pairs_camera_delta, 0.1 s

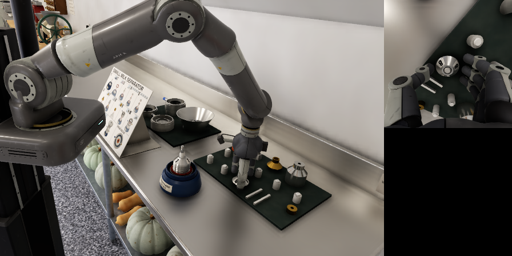R 178 173 989, -6 89 46, 23 -43 87, 66, tips 0 -45 176, 30 43 178, 0 44 178, -30 43 178. Base. Camera 620, 6 -90 -44

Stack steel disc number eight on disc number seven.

position x=-1 y=+7 z=+4 rotation rx=+0.0 ry=+0.1 rz=-0.1 grip=+1 thumb thumb_x=+0 thumb_y=-1 thumb_z=+0 index index_x=+0 index_y=+0 index_z=+0 middle middle_x=+0 middle_y=+0 middle_z=+0 ring ring_x=+0 ring_y=+0 ring_z=+0 | base forward=+0 left=+0 turn_left=+0.0
